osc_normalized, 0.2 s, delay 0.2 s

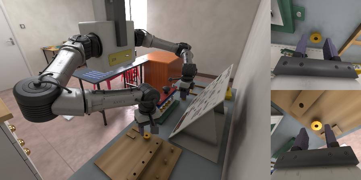R 447 -241 60, 0 0 -100, -52 -85 0, 44. L 462 179 39, 0 0 -100, -1 100 0, 44. Base. Camera 676 -587 472, -56 68 -47, 78 62 -4

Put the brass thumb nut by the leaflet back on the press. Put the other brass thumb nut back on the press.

[-0.003, 0.000, 0.003, 0.001, 0.003, 0.005, 0.07, 0.000, 0.000, 0.000, 0.000, 0.000, 0.000, 0.07, 0.000, 0.000, 0.000]
